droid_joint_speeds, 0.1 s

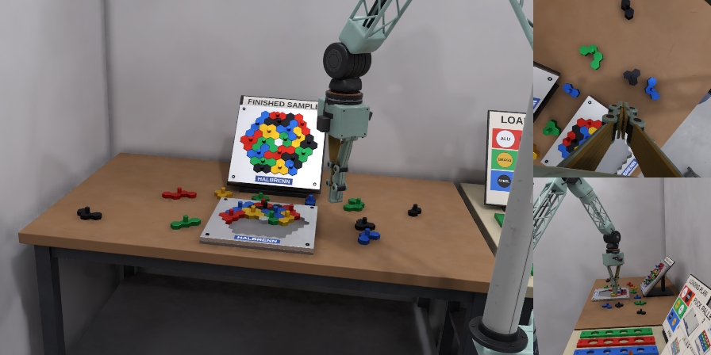R joints -43 32 113 -1 35 105, 532 466 94, 0 -1 -100, -88 -47 1, 0. Torso joints 94. Base. Camera -824 518 609, 94 9 -34, 11 -99 5

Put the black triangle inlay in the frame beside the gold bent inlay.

[-0.02, 0.01, -0.01, -0.11, 0.05, 0.14, 0.85, 0.000, 0.000, 0.000, 0.00]
